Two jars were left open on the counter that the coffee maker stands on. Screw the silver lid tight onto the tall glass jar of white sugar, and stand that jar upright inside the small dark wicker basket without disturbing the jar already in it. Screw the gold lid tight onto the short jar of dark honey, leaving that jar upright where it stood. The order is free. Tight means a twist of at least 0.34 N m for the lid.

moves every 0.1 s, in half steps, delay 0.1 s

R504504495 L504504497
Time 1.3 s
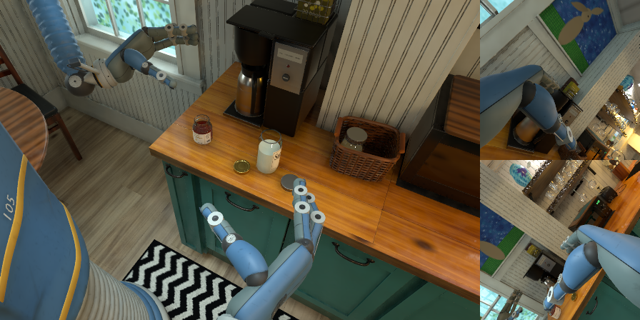C549 R513627330473505596596496527153t526483696i537667699m507668700r478668694e461590166 L461628457596502474475538411154t526517696i537333699m507332700r478331694e345568497

hold
Ri501500500m501500500r500484502
Ri503500500m502500500r500434490
Ri504500500m503500500r502407454
Rm503500500r504421417
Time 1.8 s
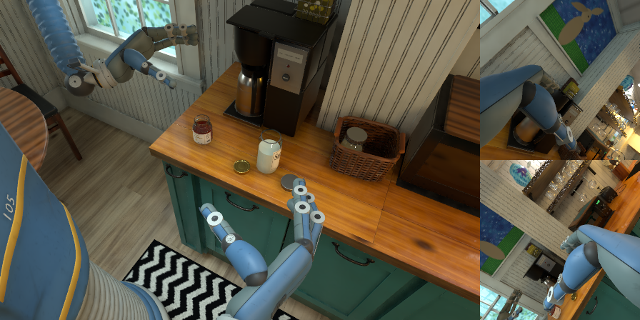C549 R513627330474505596596496527153t526483696i538667699m508668700r478642695e461591166 L461628457596502474475538411154t526517696i537333699m507332700r478331694e345568497

Rr504464427
hold
Rr500500489
hold
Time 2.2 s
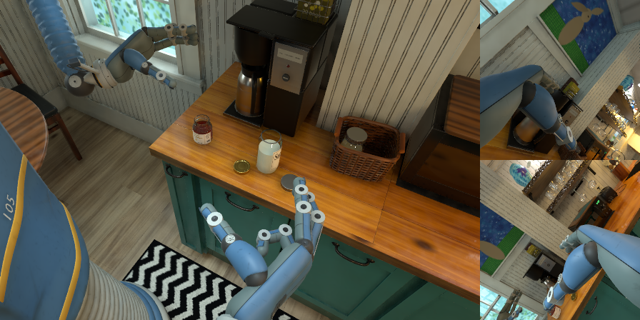C549 R513627330474505596596496527153t526482696i541667699m511668700r482564609e461591166 L461628457596502474475538411154t526517696i537333699m507332700r478331694e345568497

hold
Li501500500m501500500r500517502
Li503500500m502500500r500566490
Li504500500m503500500r502593454
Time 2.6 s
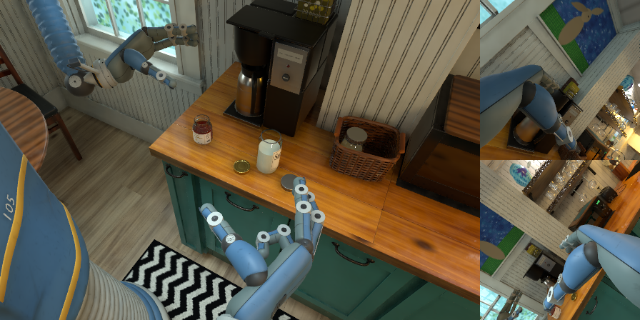C549 R513627330474505596596496527153t526482696i541667699m511668700r481564607e461591166 L461628457596502474475538411154t526517696i538333699m508332700r478343695e345568497

Lm503500500r504579417
Lr504536427
hold
Lr500499489
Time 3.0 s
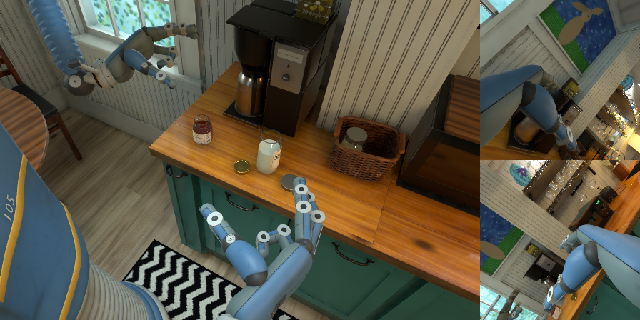C549 R513627330474505596596496527153t526482696i541667699m511668700r481564607e461591166 L461628457596502474475538411154t526518696i541333699m511332700r482436612e345568497

Rt500501500i501498501m500499500 Lt500499500i501502501m500501500r500500497
R502506501t500509502i501487501m500491500 L512510497t500491502i501513501m500509500
R497510505t500514502i500485501m500488500 L522520500t500486502i500515501m500512500
R489516513t500514502i500489500m500488500 L535534501501498503500t500486502i500511500m500512500
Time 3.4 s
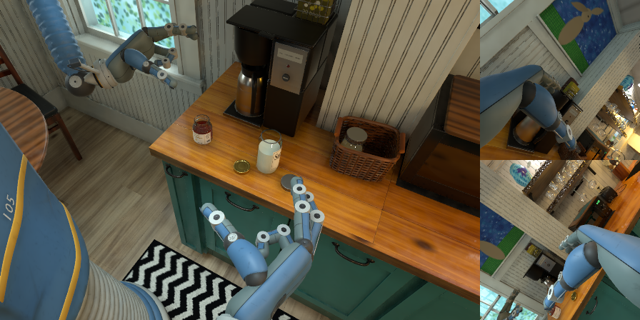C549 R512628331474505596596496527147t526487697i542657700m511662700r481564607e461591166 L461629457596502474475538411147t526513697i542343700m511338700r482436606e345569497

R485520517499500502500i500490499m500488500 L543544499500496504500i500510499m500512500e491556513
R481522522497498501500t500504500i500489500m500488500 L546548498501496507500t500496500i500511500m500512500e490560511
R478522523i500489500m500488500 L546548498502494510500i500511500m500512500e513542506
R473526527497498501500t500502498i500488500m500488500 L551552496502492514500t500498498i500513500m500512500e555510500
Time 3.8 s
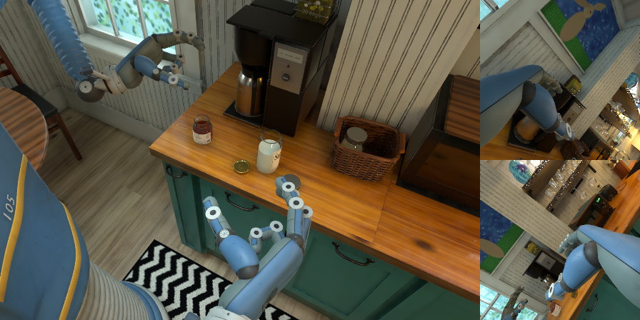C549 R509630334473506596596496527119t527500699i542643700m511647700r481564607e463591168 L468635458597504476476537410119t527500699i542357700m511354699r482436606e345580500

R465534539496498500500t500508499i500495500m500488500 L563556489501486525500t500492499i500512500m500512500e590490493
R456544550491496500500t500510500i500495500m500495500 L571562481501480534500t500490500i500512500m500512500e609482486
R449550560488494501500t500511500m500496500 L570560479499476542500t500489500i500505500m500512500e606476478
R445550562487494500500t500501500i500499500m500499500 L561556474499476544500t500489500i500505500m500505500
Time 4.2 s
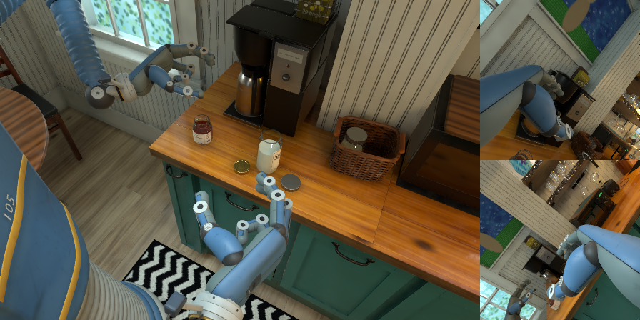C549 R502636342472509596596497528101t527508698i542635700m511635700r481564607e468592172 L478645457597517485480535408096t527492698i542372700m511369700r482436606e361580499

R444548564485494499500t500508500i500495500m500494499r500500497 L555548474498476546500t500489500i500504500m500505500
R443548566485492499500t500504500i500499500m500499500r500500499 L551544469498478546500t500489500m500503500
R448548566482492500500 L549540468498480546500t499500500i500501500m500501500
R449548568482492500500t500503500i500499500m501500500e565456612 L546538465496480545500t500492499i500505499m500505499r500500498
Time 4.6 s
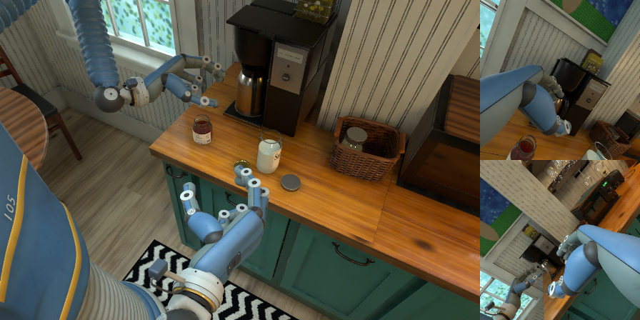C549 R492644353468517593595499532091t527514698i542631700m511632699r481564605e477589183 L486654453591541498485528405077t527479698i542376700m511376700r482436606e381575493

R449548568483492498500t500511500i500495500m500495500r500501497 L544534464496482545500t500496500i500501500m500501500r500499500
R449548568484492497500t500501500i500501500m501500500r500500501 L542532460493482546500t500495500r500500501
R449548568484492497500t500499500m500502500e557446643 L543530458493484546500t500498500
R451548569486494497500e553434660 L541530458493484546500i500499500
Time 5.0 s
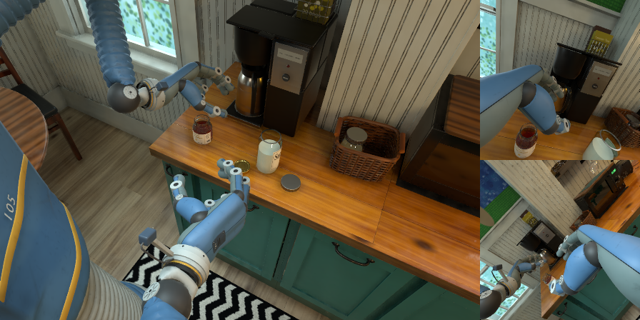C549 R482653365464526590593502536085t527520698i542630700m511630699r481565605e487584200 L493662448577563506491521403072t526475698i542378700m511377699r482435606e398568484

R451546572487494496500e545430676 L538528454493484546500
R451548572487494496500e536432682 L537528451491484545500
R451548572487494496500e523436689 L536528449491484545500
R451548572487494494500e512444690 L537528447491482542500
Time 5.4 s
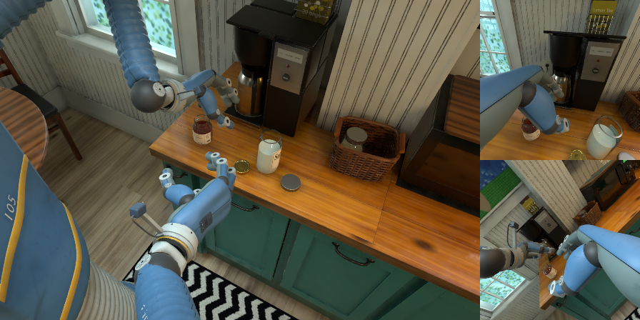C549 R473661378462533586592502540089t527517698i542633700m511633699r481564607e495576225 L498667441557582510497514401071t527474698i542377700m511377700r482436607e411562473

R451548572489494495500e503460682 L536530444491482542500
R453550573490494493500e490464684 L537532442489482541500
R454548576492496494500e483474676 L538536441487480540500
R454548576492496494500e479490661 L541542440488478539500
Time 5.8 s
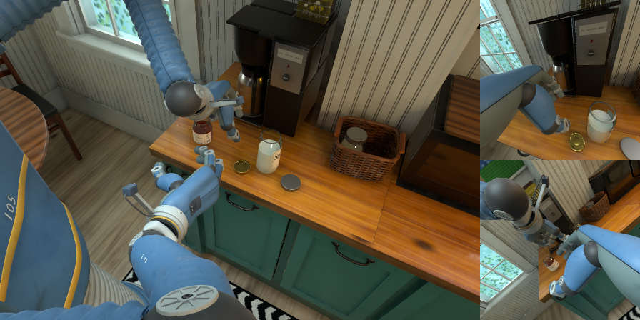C549 R464669390460539583590502543089t527517698i542633700m511633699r481564607e497570252 L502673432533594510506509401071t527474698i542377700m511377700r482436607e424561461

R454548576492498494500e477506642 L542548436487478536500e564548438
R456548572494498495500 L542560436486476533500
R459546567495498496500e466508628 L535580446484476528500
R466538557496498498500e460496623 L527586462485480522500
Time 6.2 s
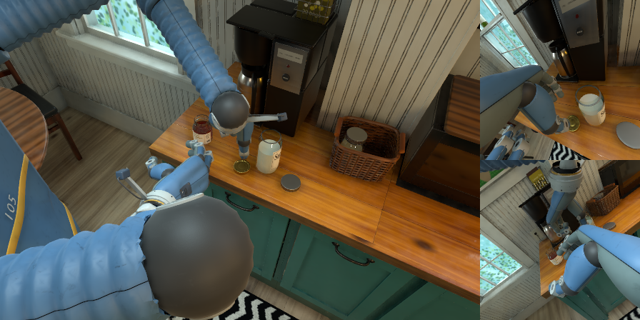C549 R456678403460544580589500545089t527517698i542633700m511633699r481564607e494571275 L508682421509599506521504402071t527474698i542377700m511377700r482436607e438568447

R477526542e463490598 L515576483489486513500
R485516526e476492562 L509552495
R495510511 L503526499498498499500
hold
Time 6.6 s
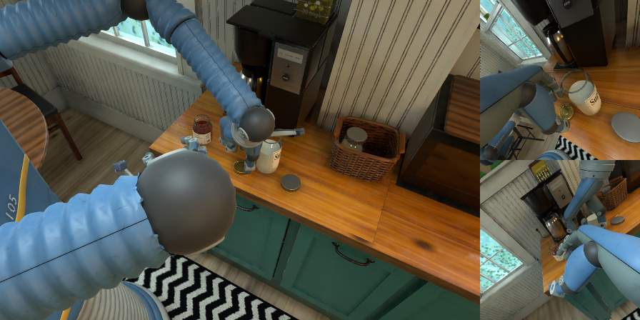C549 R452682411459545580589501545089t527517698i542633700m511633699r481564607e490572290 L510693417499600500529501404071t527474698i542377700m511377700r482436607e445580439

hold
hold
hold
hold
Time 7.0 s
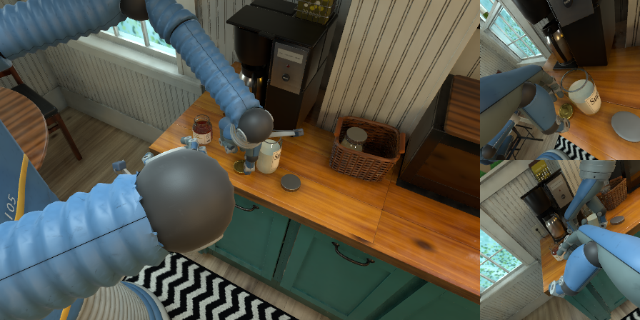C549 R452682411459545580589501545089t527517698i542633700m511633699r481564607e489572291 L509694417500600500529500404071t527474698i542377700m511377700r482436607e445580439

hold
R504504495 L505506498
L507506499
hold
hold
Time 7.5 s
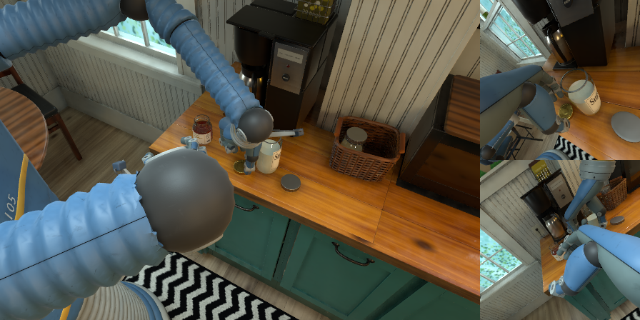C549 R452682411459545580589500545089t527517698i542633700m511633699r481564607e490572291 L510694417500600500529500404071t527474698i542377700m511377700r482436607e445580439

R503504499
hold
hold
L499520502t500499500i500501500m500501500
L496538503t500495500i500502500m500502500r500499497
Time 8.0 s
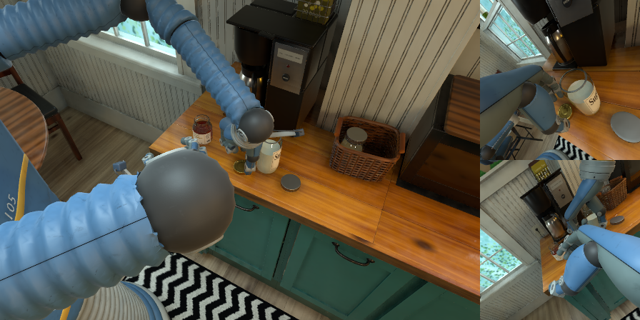C549 R452683411459545580589501545089t527517698i542633700m511633699r481564607e490573291 L510694417500600500529500404071t527474698i542377700m511377700r482436607e445580439

L494552504t500498500i500501500m500501500r500500499
L497550501t500501500
L500542500t500502500r500500502
L503532499r500500501
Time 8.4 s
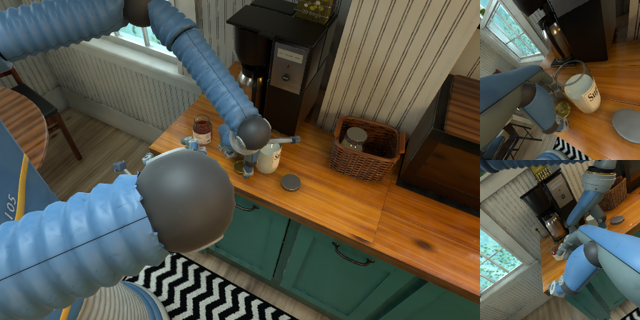C549 R452683411459545580589501545089t527517698i542633700m511633699r481564607e490573291 L509702418500600500529500404068t527472698i542378700m511378699r482436606e445584439

hold
hold
L503512499
L503512499500500500500
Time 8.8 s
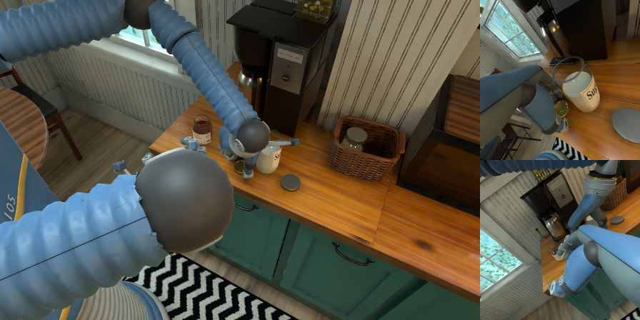C549 R452683411459545580589500545089t527517698i542633700m511633699r481564607e490573291 L509703418500600500529500404068t526472698i542378700m511378699r482435607e445586439

hold
Lm501499500
L504510497i500499500
L504504497
Lt501495500i500504500m500504500
L503502499
Li500505500m500505500
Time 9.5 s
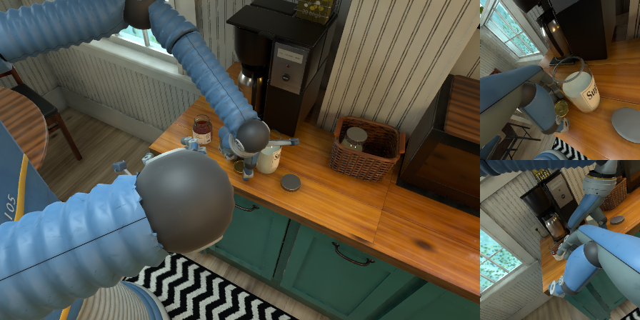C549 R452683411459545580589501545089t527517698i542633700m511633699r481564607e490573291 L509703418501600500529500404068t526472698i542378700m512378699r482435607e445585439

Lt500496500i500504500m500504500
Lt500497500i500504500m500504500
Lt500497500i500504500m500504500
Lt500497500i500504500m500504500
Lt500501500i500504500m500504500
Lt499500500i500499500m499500500
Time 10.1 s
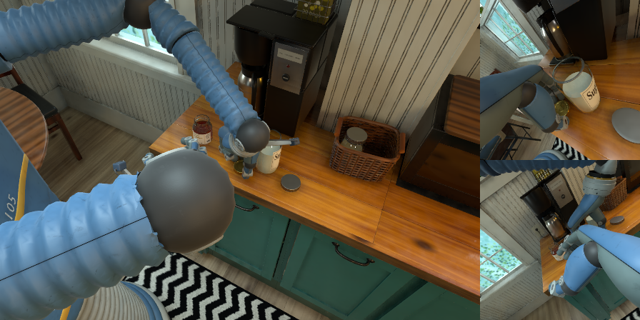C549 R452683411459545580589500545089t527517698i542633700m511633699r481564607e490573291 L509703418500600500529500404053t527466698i542387700m511387699r482435607e445585439

Lt500496500i500500499m499500500r500500498
Lt500494500r500500495
Lt501494499i500502500m500502499
Li500503500r500500495
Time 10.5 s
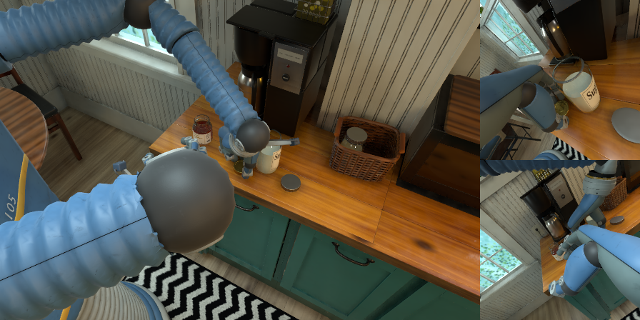C549 R452683411459545580589501545089t527517698i542633700m511633699r481564607e490573291 L509703418500600500529500404052t526465698i542387699m510387700r482435603e445585439

Lt500496499m501503499r500500495
hold
Lr500499496
Lr500499497
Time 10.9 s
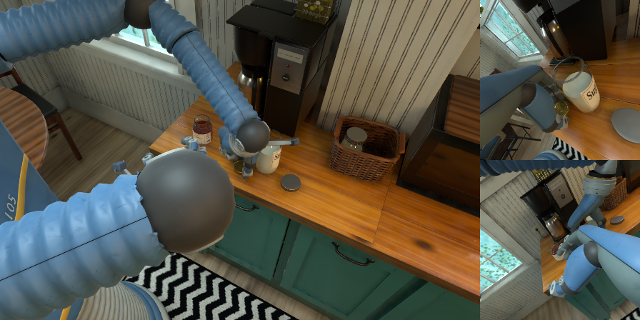C549 R452683411459545580589501545089t527517698i542633700m511633699r481564607e490573291 L509703418500600500529500404052t527465698i542387699m511387699r482435598e445585439

hold
L504502497r500498498
L504490497
L500472500
L488442516
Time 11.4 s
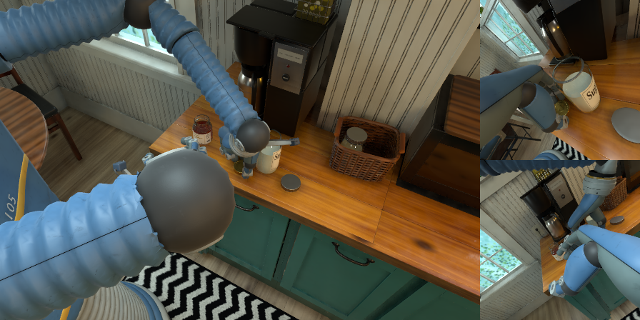C549 R452683411459545580589501545089t527517698i542633700m511633699r481564607e490573291 L509703418500600500529500404052t527465698i542387699m511387699r482433594e445585439

L473416533
L454402553e435430584
L442402565e424434592
L430412575
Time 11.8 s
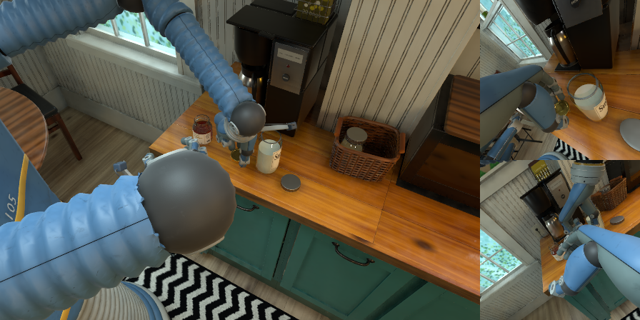C549 R452683411459545580589501545089t527517698i542633700m511633699r481564607e490573291 L505690423502600500529500404052t526465698i542387699m511387699r482432594e440576446

L422424582
R504502497 L411444586
L404464587
L402482588
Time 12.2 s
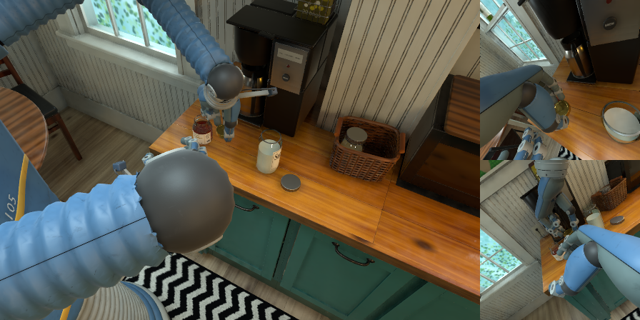C549 R452682411459545580589500545089t527517698i542633700m511633699r481564607e490573291 L492676436503600500528499404052t526465698i542387699m511387699r482432594e425566462

L407494581e393496586
L432508558
R505504498 L460518532
R514506503501504498500 L488518512
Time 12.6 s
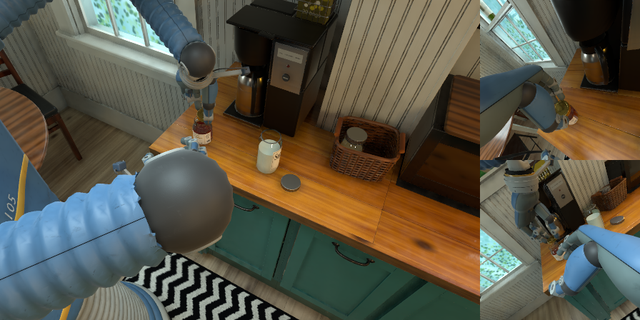C549 R452683411459545580589500545089t527517698i542633700m511633699r481564607e490573290 L476674450502600499528498404052t526465698i542387699m511387699r482432594e409563475

R531512510502508496500 L499512502
R555522529504516493500
R578530549505520489500e486538551
R593534570504518491500e487542549
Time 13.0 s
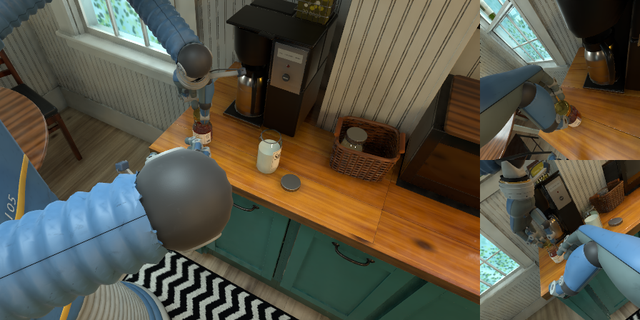C549 R456684413464545582591498542089t527517698i542633700m511633699r481564607e489574293 L474675452501600500529500404052t526465698i542387699m511387699r482432594e408564476

R599536584502510496500e489542541
R599532593498496504500
R595526593495486506500
R576516573493484505500 L503502499
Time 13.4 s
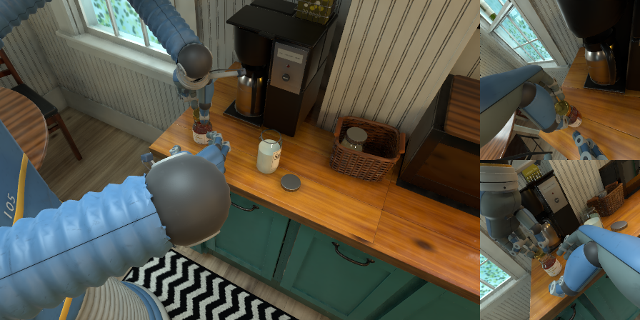C549 R472690427469544584593495537089t527517698i542633700m511633699r481564607e489583297 L474675452501600500529500404052t526465698i542387699m511387699r482432594e409564476

R552508548494490504500
R527504522496496500500
R512502508498502499500
hold
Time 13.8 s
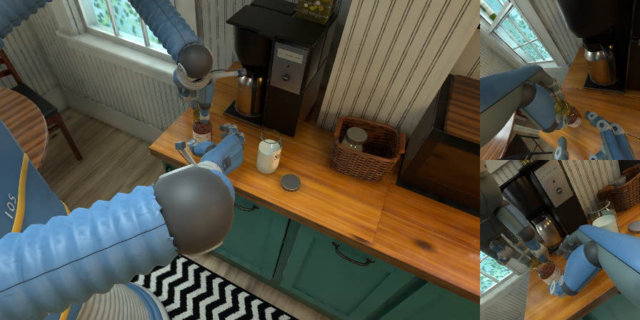C549 R481692437459545579589500546090t527517698i542633700m511633699r481564607e490587296 L474675452500600500529500404052t526465698i542387699m511387699r482432594e408564476

hold
hold
hold
R497510514e489508523 L504502497
